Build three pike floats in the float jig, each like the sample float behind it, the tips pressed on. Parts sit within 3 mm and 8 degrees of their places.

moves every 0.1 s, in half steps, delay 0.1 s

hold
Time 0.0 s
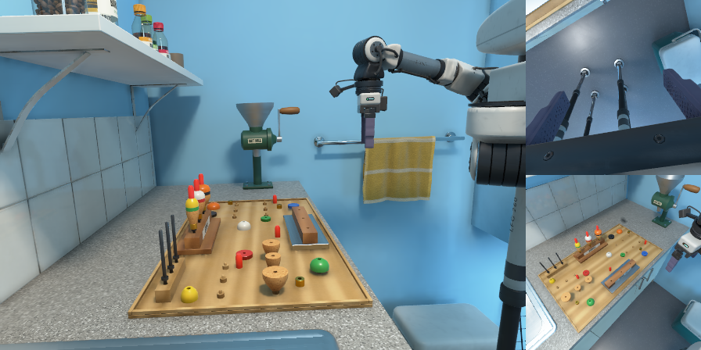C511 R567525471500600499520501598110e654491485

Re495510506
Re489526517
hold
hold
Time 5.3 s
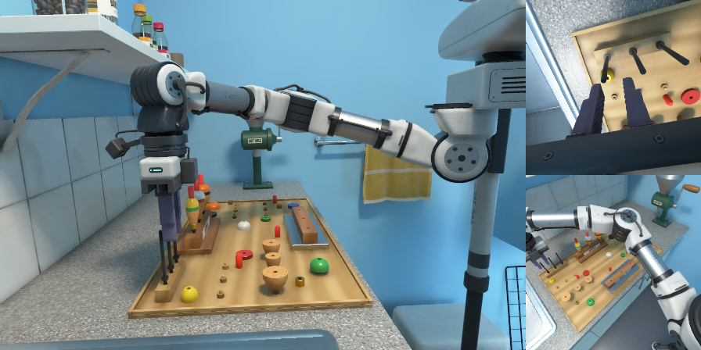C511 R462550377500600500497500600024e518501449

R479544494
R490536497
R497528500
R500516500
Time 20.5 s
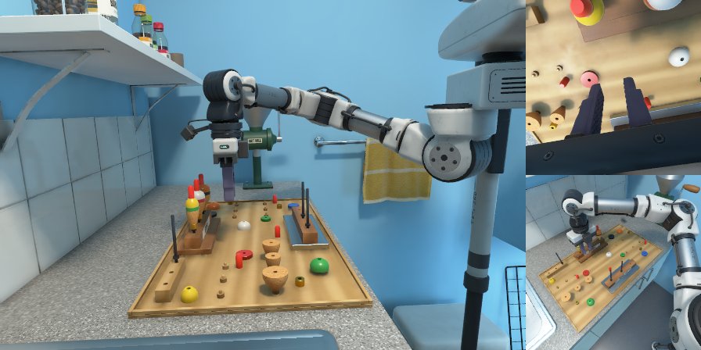C511 R478546423501600500497500600025e543500491

R434508400
R443506397
R459506410
R471506429
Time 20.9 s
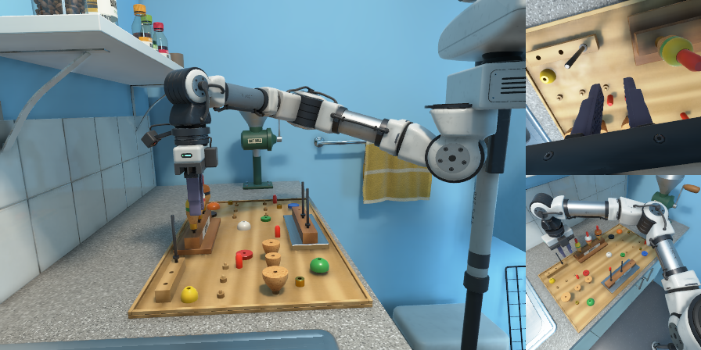C511 R465548403500600500497500600025e528501472

R485504460
hold
hold
hold
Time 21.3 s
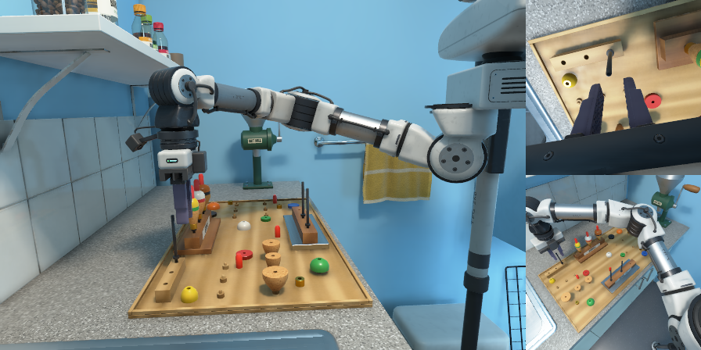C511 R463548396500600500497500600025e523501464

R486516499
R473530499
R470542499
R479542501
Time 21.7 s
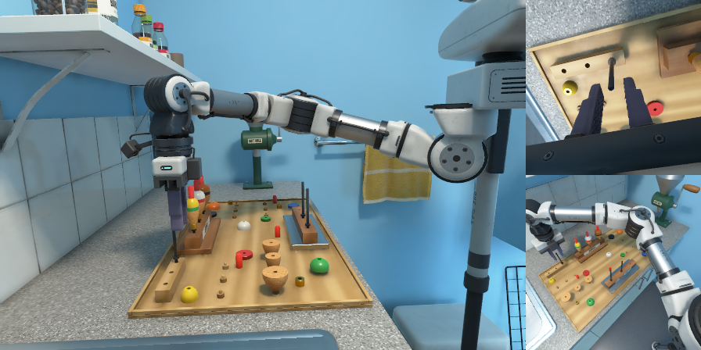C511 R459552396500600500497500600025e522503463

R490538500
R497528500
R500516500
hold
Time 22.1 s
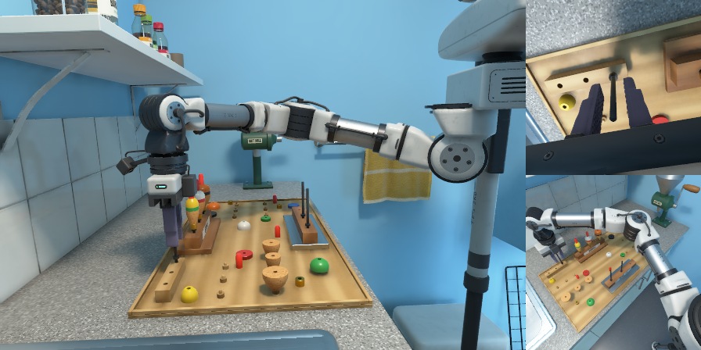C511 R457559396500600500497500600025e521507462

hold
R500500500500500500475
hold
hold
hold
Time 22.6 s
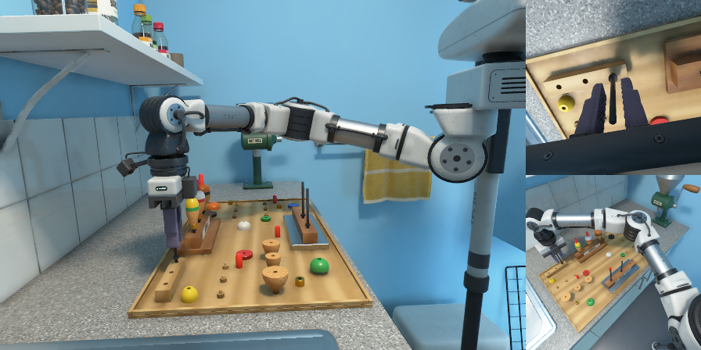C511 R457559396500600500497500600006e521508462

hold
hold
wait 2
R502470501
R505442507
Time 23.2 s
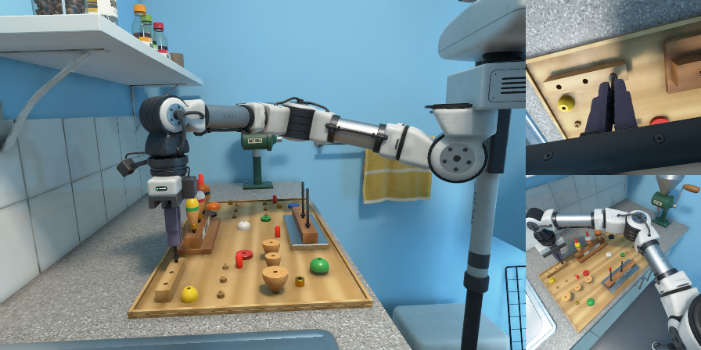C511 R457559396500600500497500600005e521507462

R524432524
R544448547
R563466565e549470577
R575480576
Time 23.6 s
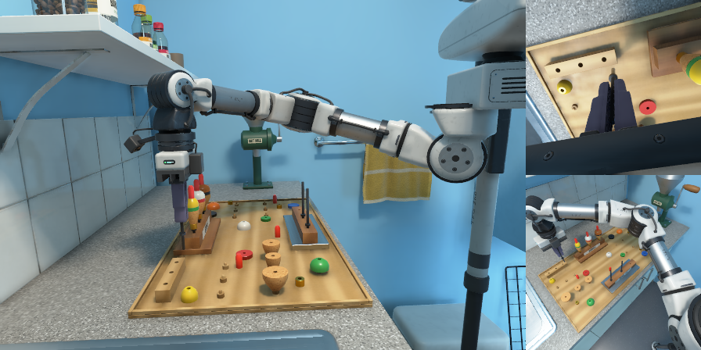C511 R463547402499600500497500600005e527500471

R580488580
R581490581
R581490581
R581488581
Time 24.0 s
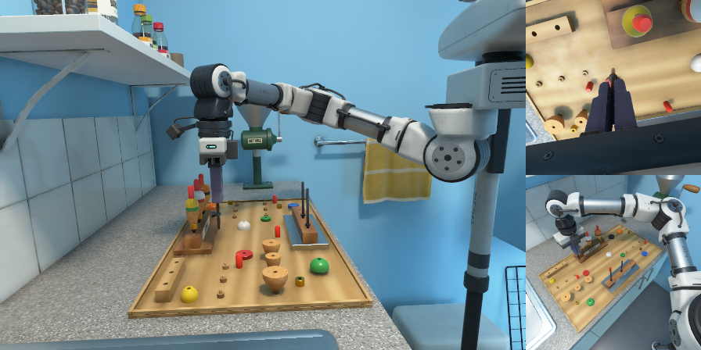C511 R479545419499600500497500600005e542498489

R580488580
R581490579
R581490581
R581490581
